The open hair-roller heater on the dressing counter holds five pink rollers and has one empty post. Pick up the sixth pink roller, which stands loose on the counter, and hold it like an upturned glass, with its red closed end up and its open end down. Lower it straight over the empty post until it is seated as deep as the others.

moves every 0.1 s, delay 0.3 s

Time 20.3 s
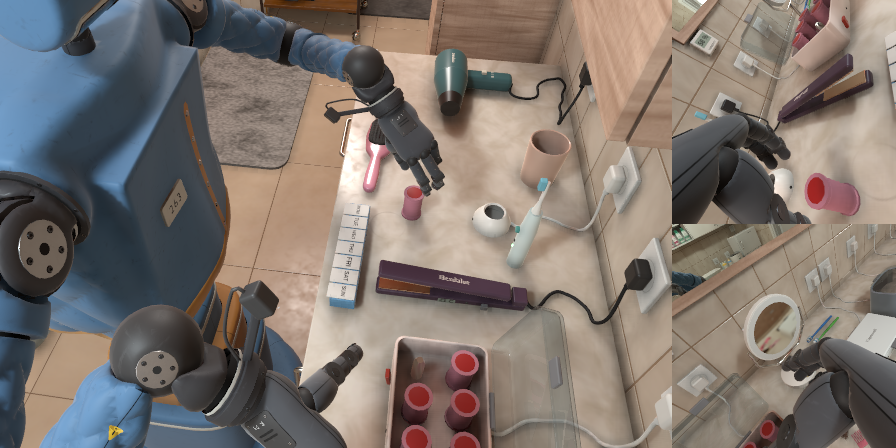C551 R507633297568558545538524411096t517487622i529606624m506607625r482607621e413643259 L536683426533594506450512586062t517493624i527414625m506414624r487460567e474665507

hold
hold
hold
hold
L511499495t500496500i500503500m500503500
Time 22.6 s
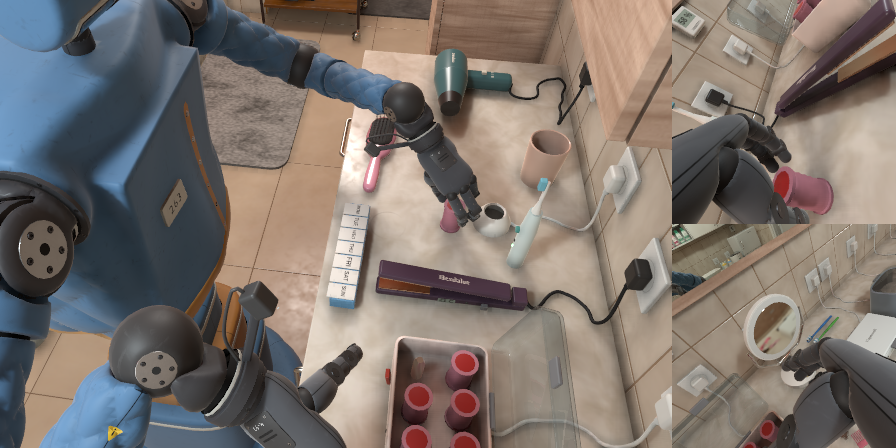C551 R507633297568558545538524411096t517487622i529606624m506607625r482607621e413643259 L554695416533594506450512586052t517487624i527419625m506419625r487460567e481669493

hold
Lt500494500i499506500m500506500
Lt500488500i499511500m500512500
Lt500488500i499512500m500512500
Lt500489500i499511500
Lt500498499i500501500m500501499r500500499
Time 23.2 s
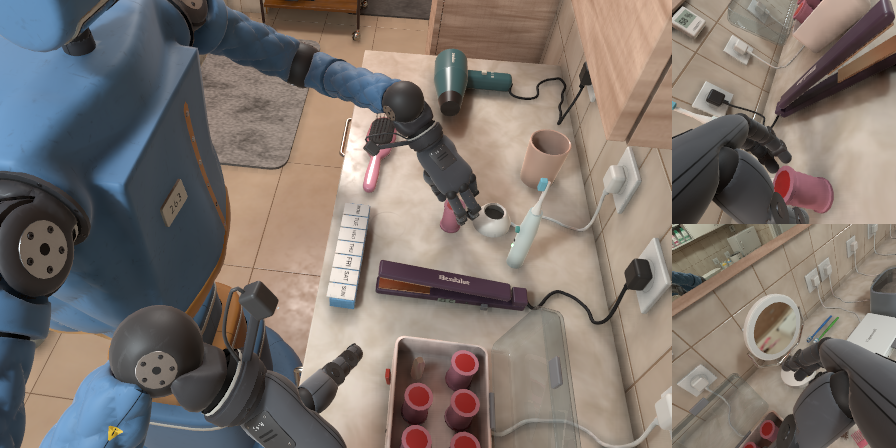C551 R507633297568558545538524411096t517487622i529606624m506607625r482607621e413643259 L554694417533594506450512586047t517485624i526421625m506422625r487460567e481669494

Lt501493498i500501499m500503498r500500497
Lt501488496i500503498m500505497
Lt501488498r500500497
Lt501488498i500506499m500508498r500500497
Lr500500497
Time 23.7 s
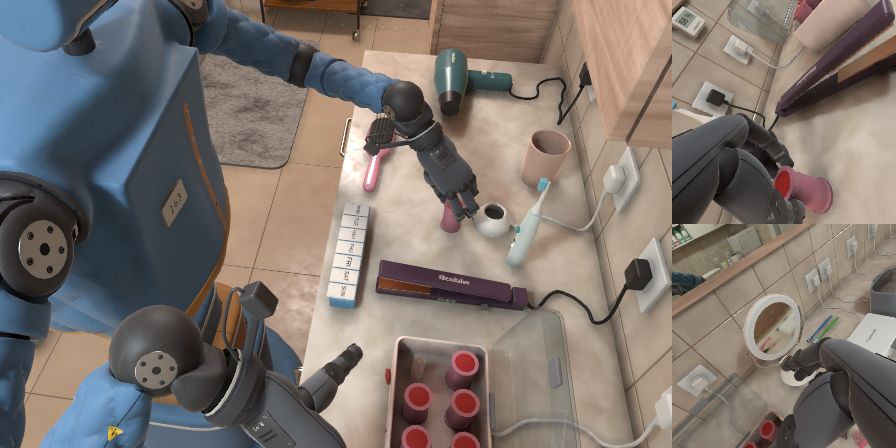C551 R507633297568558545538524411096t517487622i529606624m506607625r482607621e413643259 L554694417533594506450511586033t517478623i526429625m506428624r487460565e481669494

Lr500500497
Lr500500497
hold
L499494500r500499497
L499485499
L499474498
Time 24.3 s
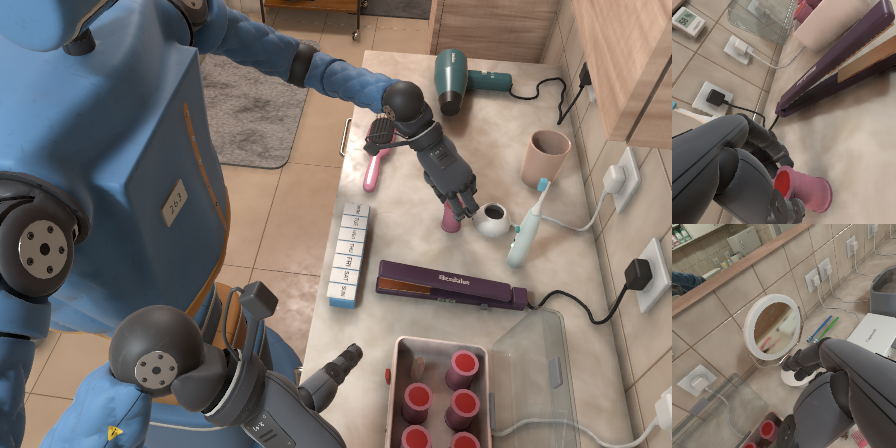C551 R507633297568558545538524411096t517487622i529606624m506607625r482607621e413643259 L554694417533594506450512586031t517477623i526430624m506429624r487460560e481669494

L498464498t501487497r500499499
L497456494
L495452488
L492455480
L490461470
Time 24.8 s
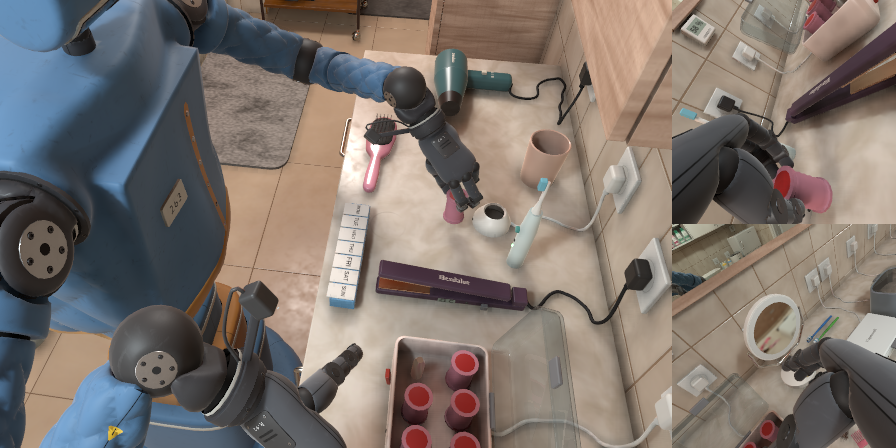C551 R507633297568558545538524411096t517487622i529606624m506607625r482607621e413643259 L553684416533594506450512586031t517477623i526430624m506429624r487459557e484666493

L487471461
L485481455
L484490452
L484496452
L483498452
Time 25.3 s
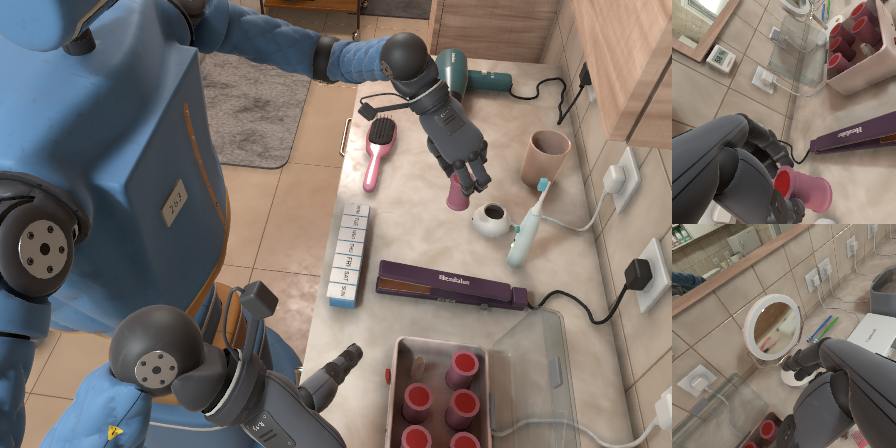C551 R507633297568558545538524411096t517487622i529606624m506607625r482607621e413643258 L549663402533594506450512586031t517477623i526430624m506429624r487458557e495658481

L483498451
L483499451
L484500452
L484501452
L484504452e498489463
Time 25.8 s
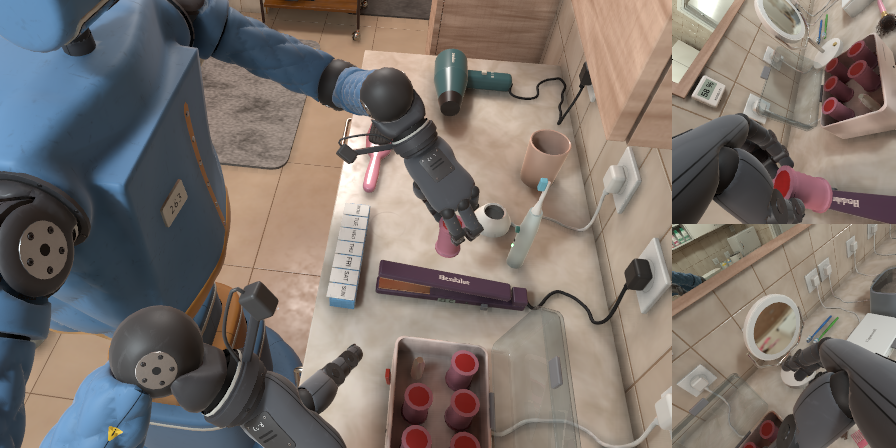C551 R507633297568558545538524411096t517487622i529606624m506607625r482607621e413643258 L540661375533594507450511586031t517477623i526430624m506429624r487458557e500657458

L484508455e501482471
L486510460e503479476
L488511468e502482481
L492510478e501486487
L495506488e501490493
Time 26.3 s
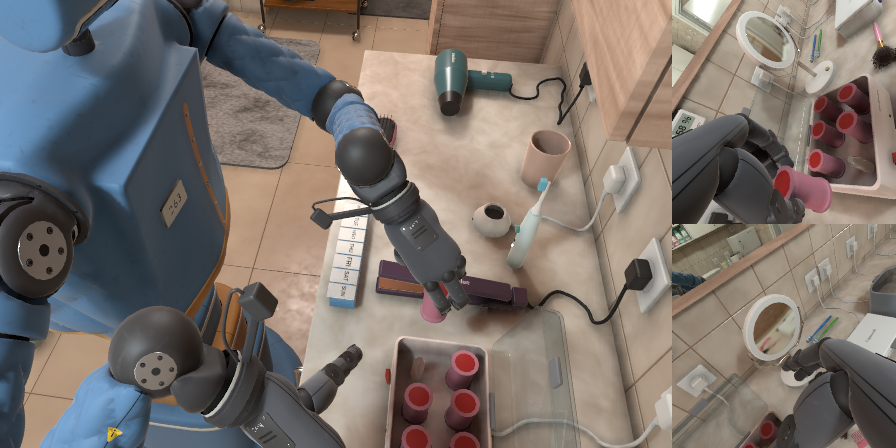C551 R507633297569558545538524411096t517487622i529606624m506607625r482607621e413643259 L532663348533594507450511586031t517477623i526430624m506429624r487458557e499651437

L497502496
hold
hold
L499505502e502498503
L499511502e504496506
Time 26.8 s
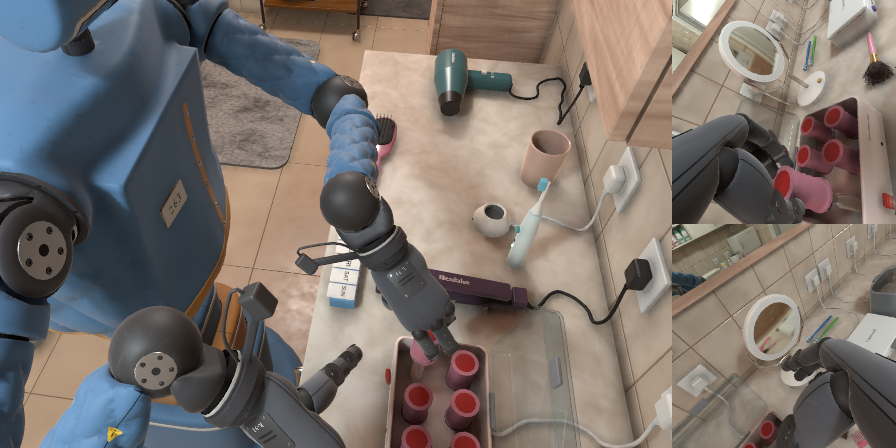C551 R507633297568558545538524411096t517487622i529606624m506607625r482607621e413643259 L528668336533594507450511586031t517477623i526430624m506429624r487458557e500644430

L499513502e505493506
L499513502e504492505
L499515502e503494504
L499517501e503495503
L499518501e502495502
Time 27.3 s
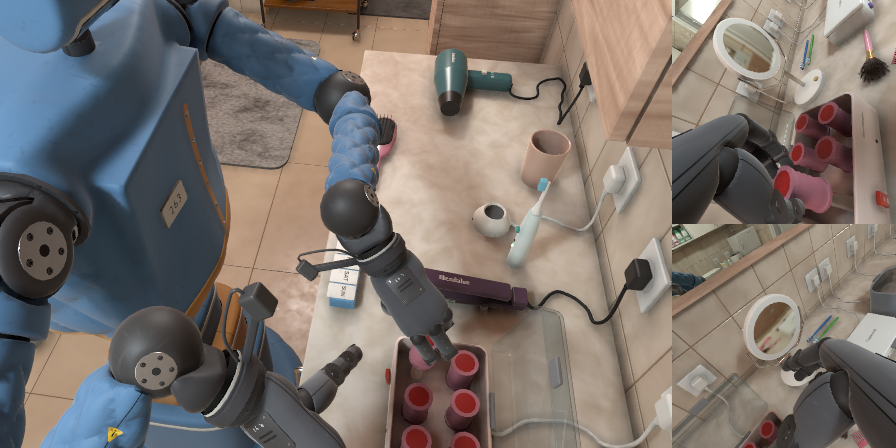C551 R507633297568558545538524411096t517487622i529606624m506607625r482607621e413643258 L528673336533594506451512586031t517477623i526430624m506429624r487458557e501643432

L499517501e501496501
L499514501e500499501
L499512502t500488497m500507498r500499499
L499509502
L499507501
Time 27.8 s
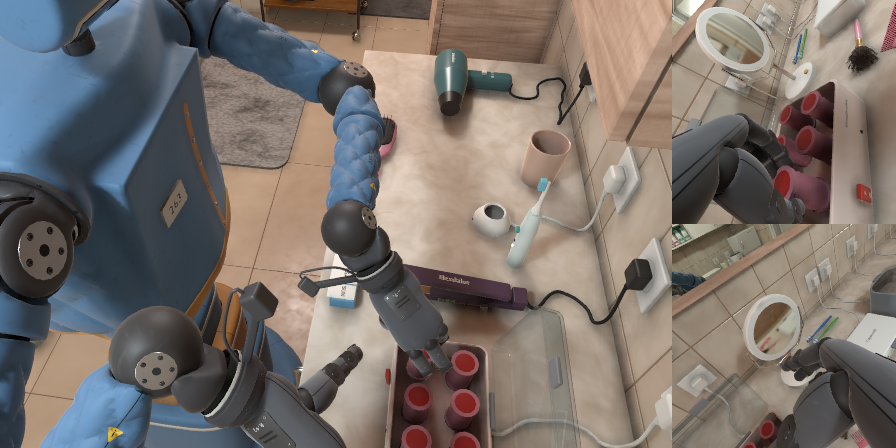C551 R507633297568558545538524411096t517487622i529606624m506607625r482607621e413643258 L528683336533594506450512586031t517477623i526430624m506429624r487458557e503640433

hold
hold
hold
Lt501491499i500504500m500505499
Lt500497500i500501500m500502500
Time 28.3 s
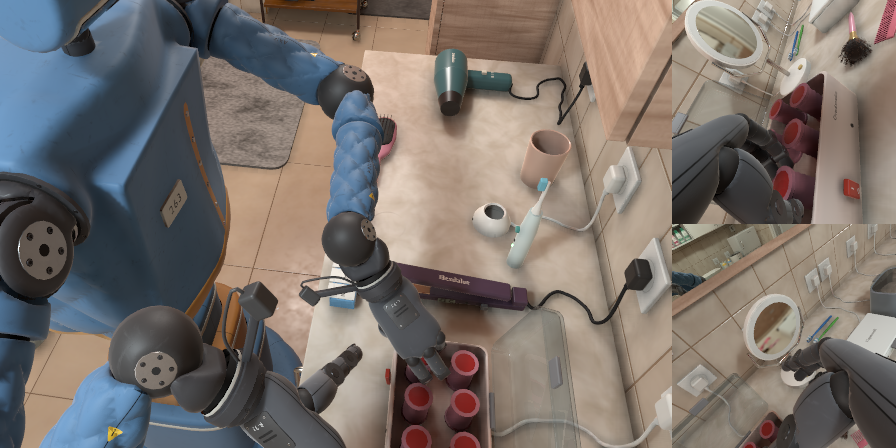C551 R507633297568558545538524411096t517487622i529606624m506607625r482607621e413643258 L528687336533594506450512586031t516477623i526430624m506429624r486457556e502641433

L499499501t500501500i500499500m500499500
L499498502t500501500i500498500m500499500
L499497502t500502500i500498500m500498500
L499496501t500502500i500497500m500498500
L499490501t500506500i501494500m500494500r500501502
L499484501t501511500i501489500m500489500r500501505
L499476501t501515500i501485500m500485500
L499469502t501514500i501486500m500487500r500501505e505482500
L497463504r500501505e508470503
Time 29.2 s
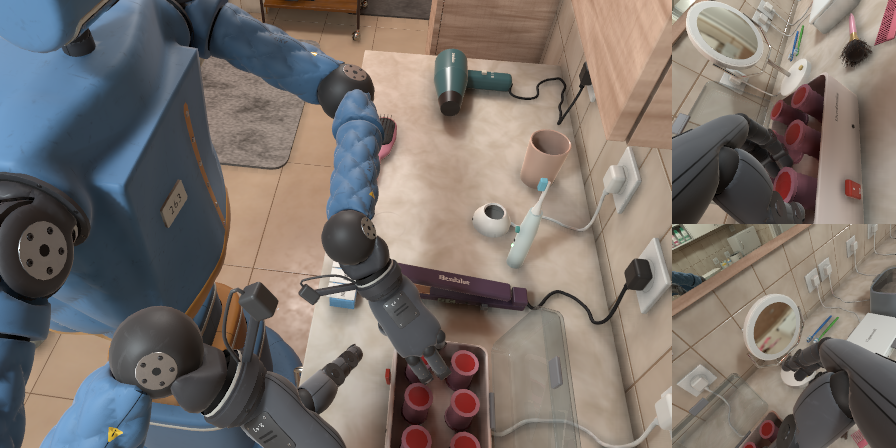C551 R507633297568558545538524411096t517487622i529606624m506607625r482607621e413643258 L528686337533594506450511586039t515481623i526426625m506425625r486457556e503641433

L494460508r500501505e508466506
L489462515r500501504e508467512
L484467520e507471516
L481475525e506479519
L479481526e505487520
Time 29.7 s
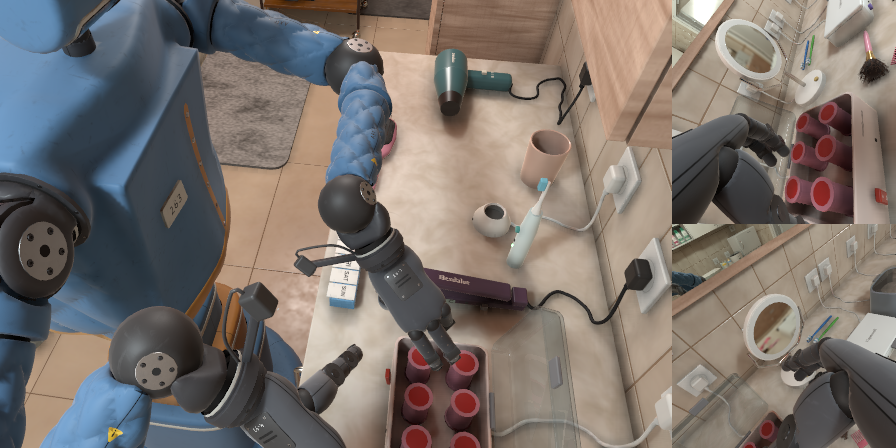C551 R507633297568558545538524411096t517487622i529606624m506607625r482607621e413643258 L527669338533594506451512586072t516498623i528409625m506409625r487459564e506628435

L481487523500500501500
L486491517
L492495510
hold
hold
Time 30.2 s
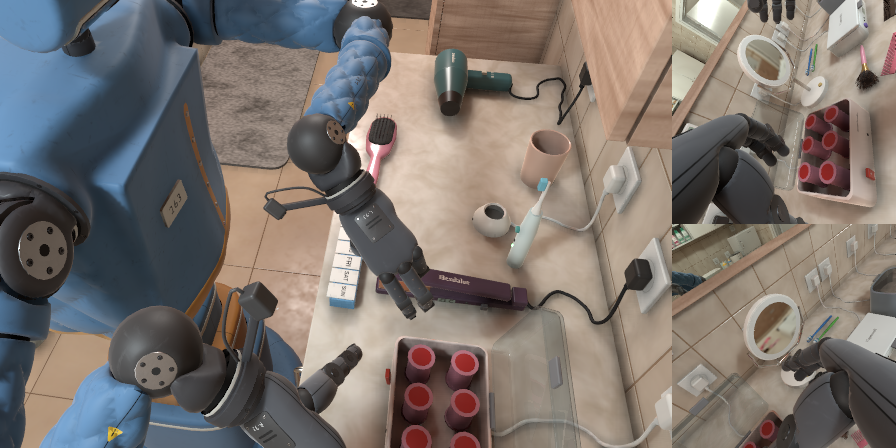C551 R507633297568558545538524411096t517487622i529606624m506607625r482607621e413643258 L517656350533594506451512586073t516498623i528409625m506409625r487460567e509618445

hold
hold
hold
hold
hold
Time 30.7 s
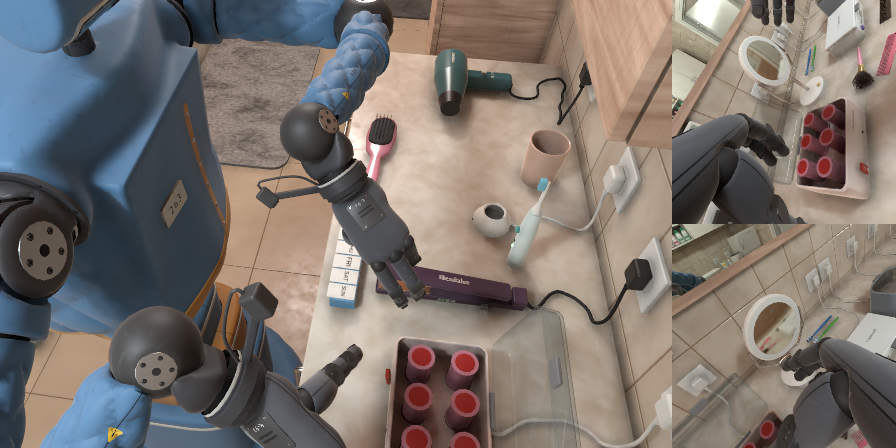C551 R507633297568558545538524411096t517487622i529606624m506607625r482607621e413643258 L516655352532594506451512586073t516498623i528409625m506409625r487460567e509618446

hold
hold
hold
hold
hold
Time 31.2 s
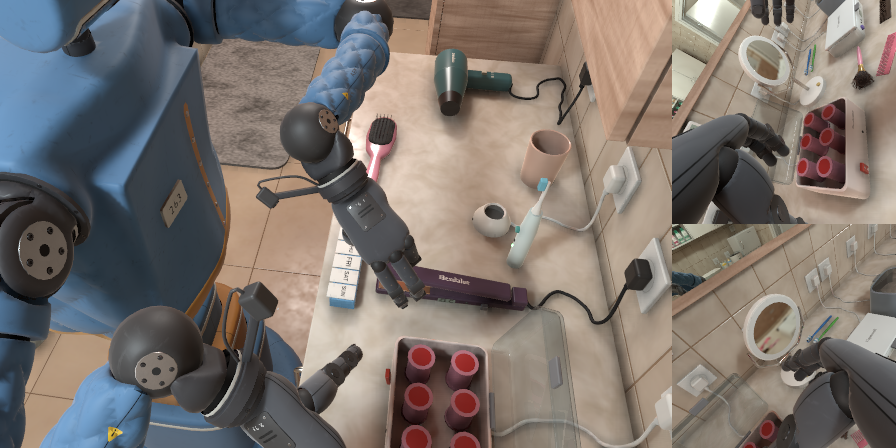C551 R507633297568558545538524411096t517487622i529606624m506607625r482607621e413643258 L516655352532594506451511586073t516498623i528409625m506409625r487460567e509618446

done
